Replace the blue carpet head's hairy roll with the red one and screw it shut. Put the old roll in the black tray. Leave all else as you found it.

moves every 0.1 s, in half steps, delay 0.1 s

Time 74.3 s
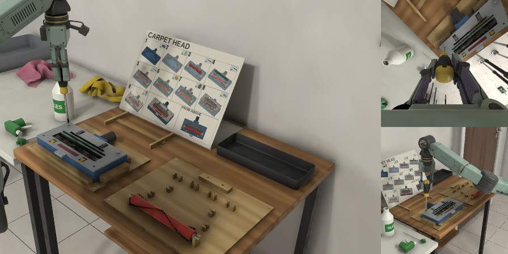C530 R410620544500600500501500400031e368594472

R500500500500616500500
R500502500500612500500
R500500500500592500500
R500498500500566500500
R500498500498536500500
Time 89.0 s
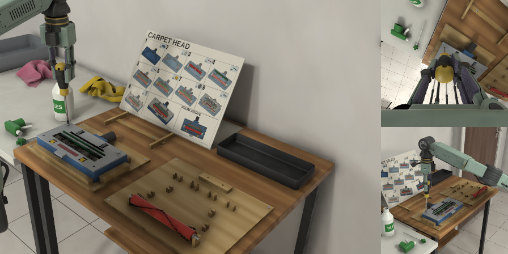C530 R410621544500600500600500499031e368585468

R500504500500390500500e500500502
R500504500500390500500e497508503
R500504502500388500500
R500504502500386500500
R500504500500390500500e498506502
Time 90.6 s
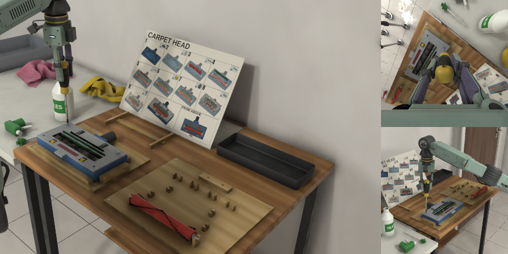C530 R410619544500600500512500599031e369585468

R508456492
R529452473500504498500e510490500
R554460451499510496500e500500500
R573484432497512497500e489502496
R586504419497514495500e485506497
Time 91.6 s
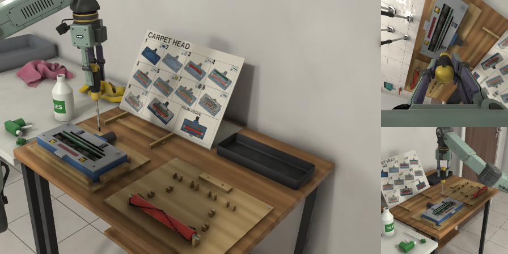C530 R440612516506600497529501596031e369586469

R592516416496514493500e526506515
R595516413494514493500
R595516413494514493500
R593516413496516493500
R593516413496516493500
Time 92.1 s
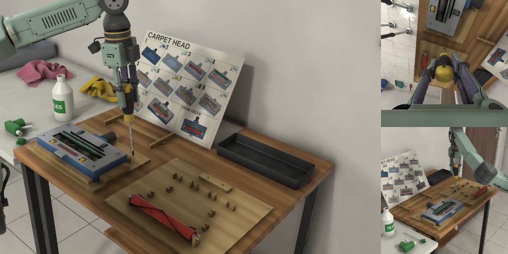C530 R467616491511599493543502590031e380586473

R592516416496514493500
R592516418496514493500e563502515
R592516416496514493500e571504515
R592516416496514493500e572502510
R595516413496514493500e581500506
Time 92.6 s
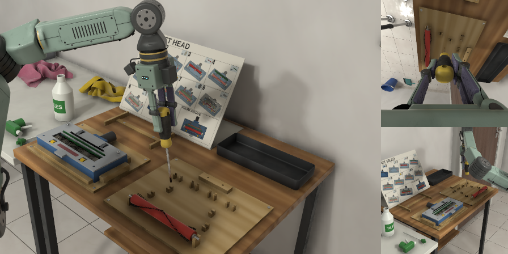C530 R489620471515598489553501585031e394586476

R593516413496514493500e590518510
R585516421496514493500e590530510
R578516429496512493500e581526504
R560524448499508494500e559518499
R538534467499506496500
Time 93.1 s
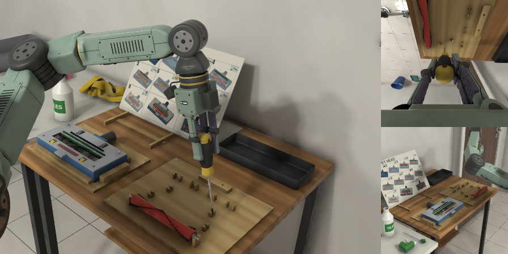C530 R513625449518597484564501577031e417590478

R517540484
R507536494
R500524500
R498514502
R488508511503500503500
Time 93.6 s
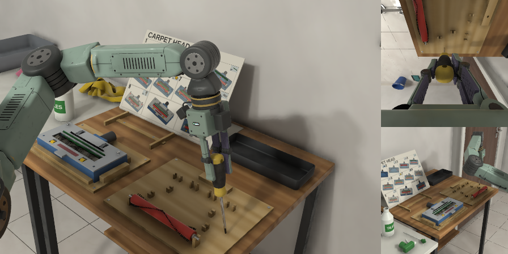C530 R518633444519597483566500575031e421593479

R478514521506500507500
R466522532508500510500
R459530538513500511500
R456540541513500513500
R455548539514500515500
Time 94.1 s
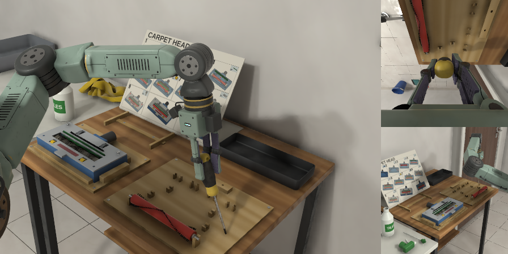C530 R511637450514598487566500575032e417593479

R457552538514500515500
R462554533514500515500
R466560530511500512500e489512507
R473562525508500508500e490522510
R478562519506500507500
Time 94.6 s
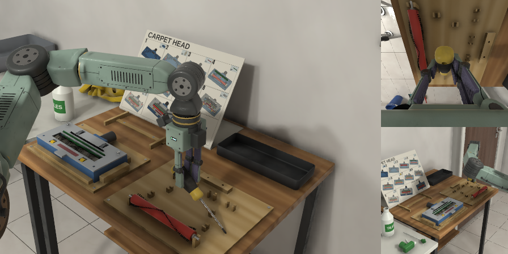C530 R501651460503600498566500575031e411594481

R483556514
R488546511
R493538506500500500500
R497530503
R497522503
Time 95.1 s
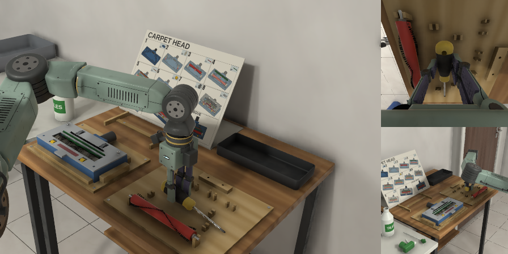C530 R497665463500600500566500575031e409600483

R498512502
hold
hold
hold
R500500500500500500516
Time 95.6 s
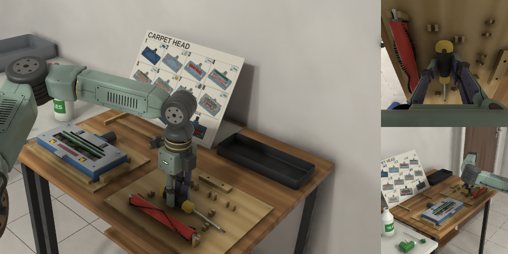C530 R497668464500600500566500575031e408601483

hold
hold
hold
hold
hold
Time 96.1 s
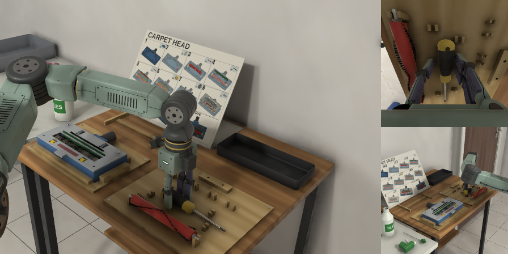C530 R497668464500600500566500575047e408601483

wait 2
R500478500500500500503
R500452500
R498424500
R493412504502504502500
R470424513509516502500e473468488
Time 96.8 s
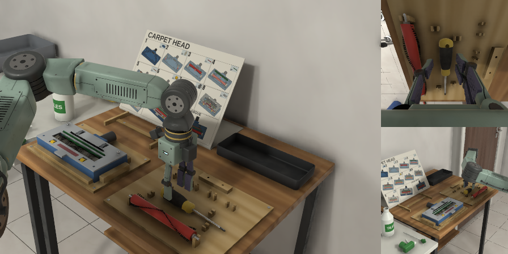C530 R496658464500600500566500575050e408597482

R442450525515528501500
R420478537521540501500
R407494542523546503500
R399500545525550503500
R399500545525550503500e383524479
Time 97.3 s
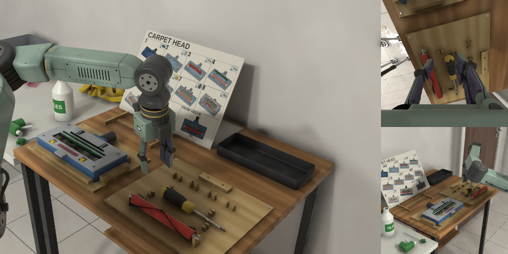C530 R477647472502599517587490548050e384592477

R401502545526550504500
R401502545526550504500
R399500545527552502500
R401500545527552502500
R399502545525552503500
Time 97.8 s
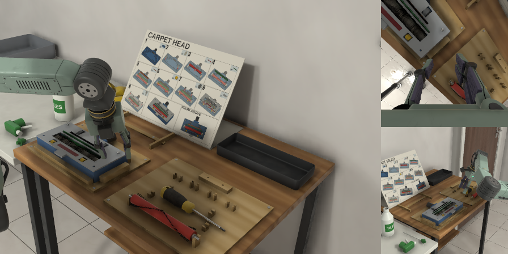C530 R454646483512593535599485506050e357601469

R403500544525550503500
R401500545527550502500
R405500542527550502500
R410500539523546503500
R422502536521540503500
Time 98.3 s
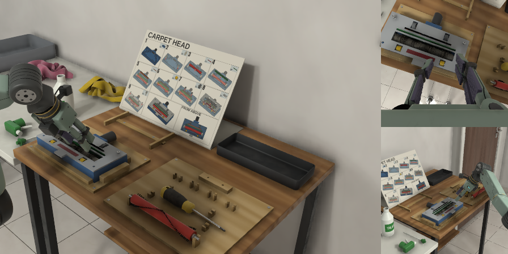C530 R427647495531583547590491457050e326625442

R441510528517532502500
R458518524513524501500
R479526517507514503500
R494532512
R501522504
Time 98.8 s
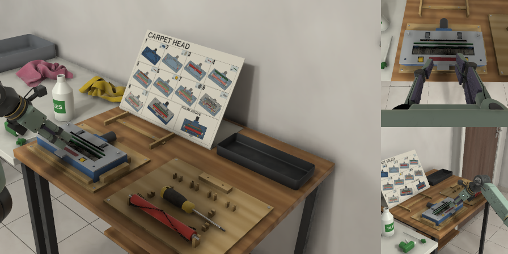C530 R413651502543577548575500434050e320643425

R500508500502500500500
hold
hold
hold
R500512502
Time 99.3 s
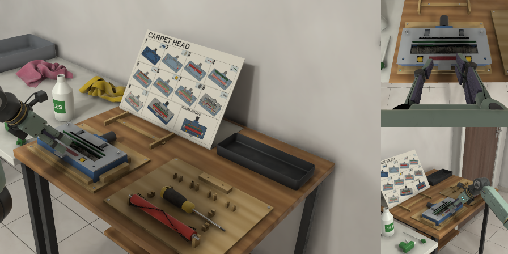C530 R413653502543576548575500434050e320644425

R503526503
R503530503
R500524502
R500520502
R502516502
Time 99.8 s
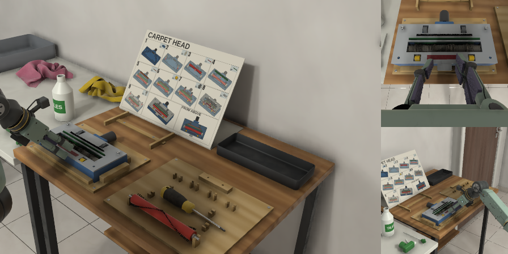C530 R413659503543576548575500434050e321648424

R502510502
hold
hold
hold
R500500500500500500460
R500500500500500500460
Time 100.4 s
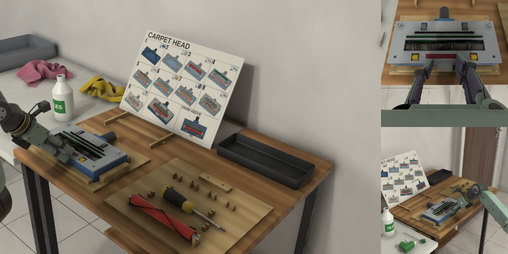C530 R413661503543576548575500434050e321649423

R500500500500500500460
R500500500500500500460
R500500500500500500462
hold
hold
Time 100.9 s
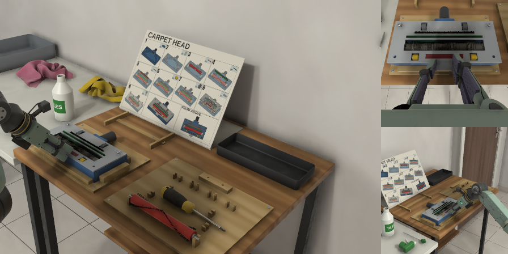C530 R413661503543576548575500434035e321649423

hold
R500494500
R500484500
R500476500
R498476500
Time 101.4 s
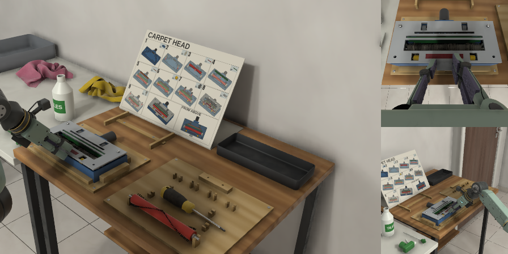C530 R414658503543577548575500434035e321648424

R500482500
R500492500
hold
hold
R500494500
R502476502
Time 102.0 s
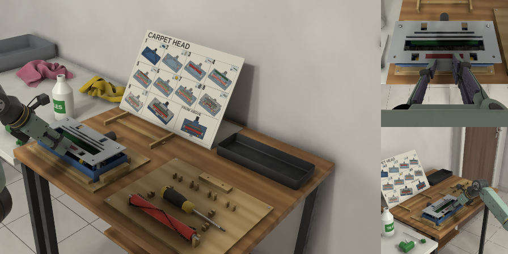C530 R413655503542577548575500434035e321646425

R508458508
R530462532
R552474560
R566488575
R571494580
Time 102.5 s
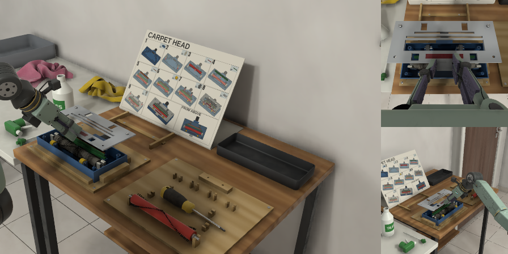C530 R421648512542577548575500434035e324638436

R574498584
R572500582504500499500
R574500582
R571502580
R569510577
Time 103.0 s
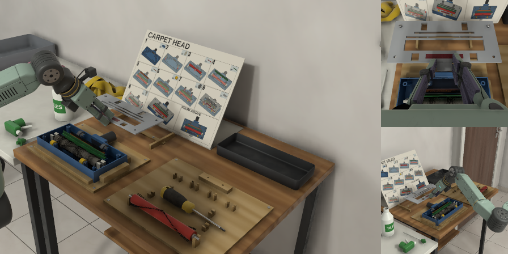C530 R443647536543577548575500433035e344631463

R558522567
R537542545
R519560522
R506566507
R500558500
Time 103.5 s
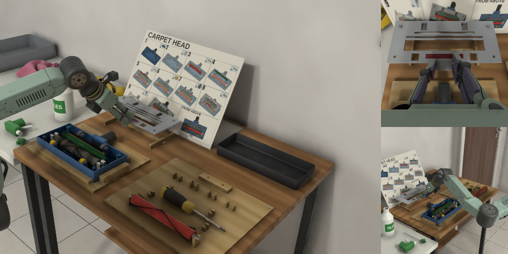C530 R452657547543576548575500434035e352633470

R498542500
R498528500
R498522500
R500518498
R500510498
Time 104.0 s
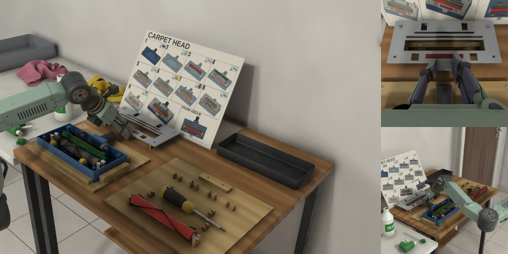C530 R452667547543576549575501434035e352639469

R500504500
hold
hold
R500500500500500500513
hold
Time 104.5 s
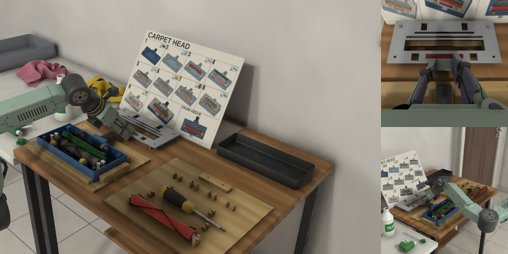C530 R452668547543576548575500434035e352640469

hold
hold
hold
hold
R494482491
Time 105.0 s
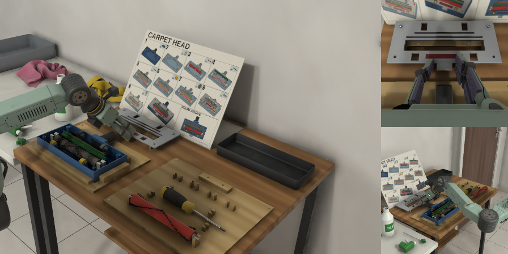C530 R452668547543576548575500434048e352640469

R486460483
R478438476
R473428473500502502500
R470430466504510507500
R466442460507520513500
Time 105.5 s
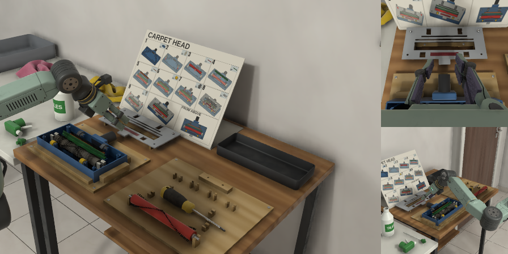C530 R447654541543576549574501433048e348635466

R466466460508532519500
R464486459512544526500
R459498456515552531500
R456498450518558533500
R451498447519562537500
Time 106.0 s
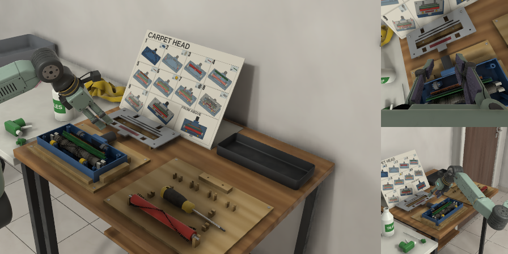C530 R436648528542581542537527411048e338627457

R450500444519566539500
R453498445519564537500e474494467
R453498447519562537500
R456500452516556533500
R460500458515550529500
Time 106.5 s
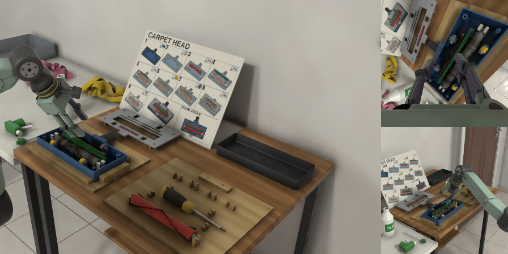C530 R423647514535587535473545415048e330625448

R467498464512542526500
R473502471509536523500
R484516483506526517500
R497530497505518511500
R505536505503510505500
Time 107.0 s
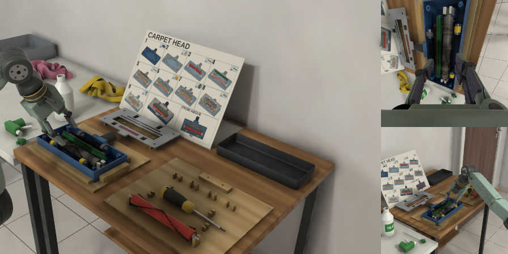C530 R417649508529590533443544430048e327624443

R508534510
R506520507
hold
hold
R500500500
R500502502500500500485
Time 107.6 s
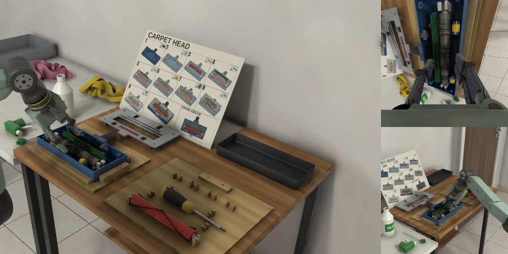C530 R419655509529590533441544433048e327627444

R503512505
R508522508
R510530510
R510528510
R506522509
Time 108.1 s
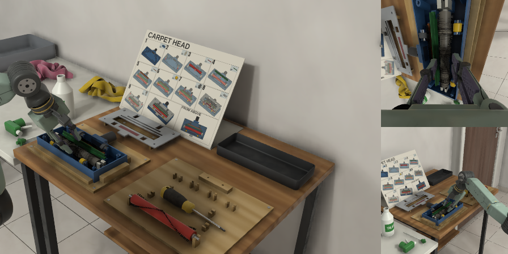C530 R420659511529590533441544433033e328629445

R505516505
R503514505
R503512503
R502506502
hold
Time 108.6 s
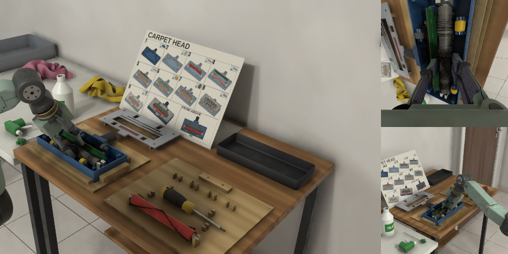C530 R421664512529590533441544433033e329631446

hold
hold
R500500500500500500492
hold
hold
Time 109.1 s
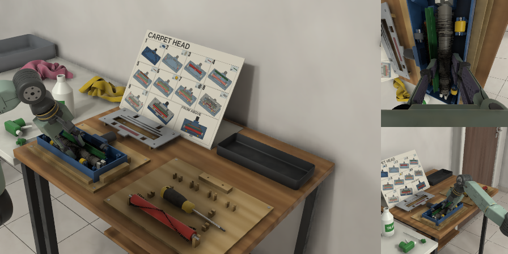C530 R422664512529590533441544433033e329631446

hold
hold
hold
R500498502500500500490
R500488502
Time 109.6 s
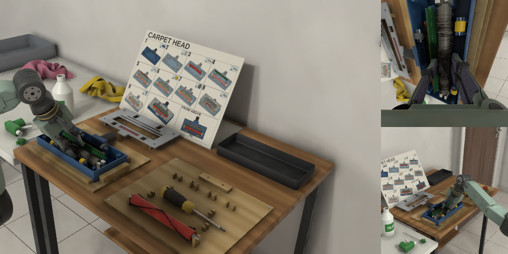C530 R422664512529590533441544433031e329631446

R500476500
R500460500
R500452500
R500452500
R500460500
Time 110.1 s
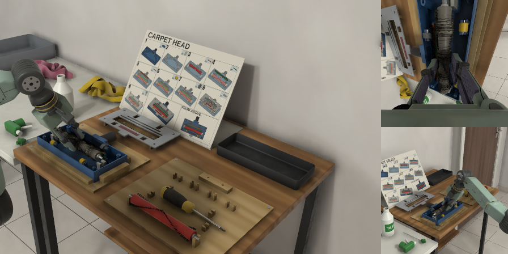C530 R422656513529590533441544433031e330627447

R500476500
hold
hold
hold
hold
R518490496
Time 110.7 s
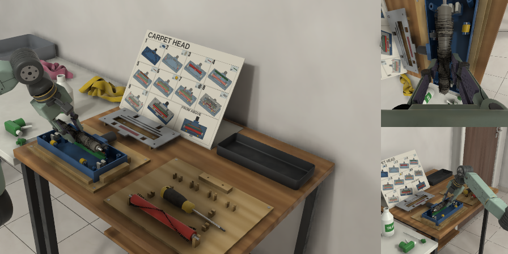C530 R422650513529590533441544433031e330624448

R539480491
R564476485
R586478481
R606486480
R616496480
